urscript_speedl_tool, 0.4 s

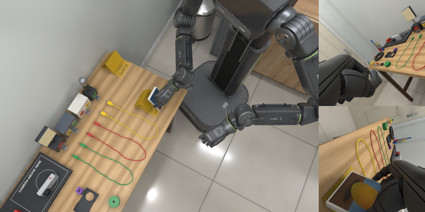R -7 1273 488, -48 85 22, -44 -2 -90, 49, tips 13 -4 105, 12 79 106, 5 37 53, -8 34 48, -18 34 43. L 179 1112 246, -32 93 -19, 79 37 48, 0, tips 29 -54 86, 17 -35 53, 4 -34 54, -8 -31 50, -19 -31 46. Base. Camera 1345, 0 94 34, 100 0 0

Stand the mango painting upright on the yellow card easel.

speedl(in_tool([-0.021, 0.023, 0.023, -0.02, -0.06, 0.00]), a=5) # right
rq_move(148) # right
set_thumb([0.000, 0.000, 0.000]) # right
set_index([0.000, 0.000, 0.000]) # right
set_middle([0.000, 0.000, 0.000]) # right
set_ring([0.000, 0.000, 0.000]) # right
set_little([0.000, 0.000, 0.000]) # right
speedl(in_tool([0.000, 0.000, 0.000, 0.00, 0.00, 0.00]), a=5) # left
rq_move(255) # left
set_thumb([0.000, 0.000, 0.000]) # left
set_index([0.000, 0.000, 0.000]) # left
set_middle([0.000, 0.000, 0.000]) # left
set_ring([0.000, 0.000, 0.000]) # left
set_little([0.000, 0.000, 0.000]) # left
set_base([0.000, 0.000, 0.000])
